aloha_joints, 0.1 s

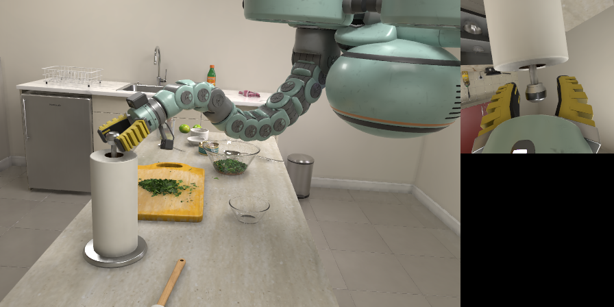R joints -85 17 5 20 15 -23 -5, 326 606 274, 3 89 -45, -100 4 0, 57. Torso joints 734. Camera -409 993 504, 67 -68 -29, -70 -71 7
[-1.482, 0.295, 0.096, 0.349, 0.254, -0.394, -0.079, 0.65, 0.734]

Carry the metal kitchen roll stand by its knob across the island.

[-1.346, 0.316, 0.055, 0.328, 0.466, -0.414, -0.324, 0.64, 0.734]
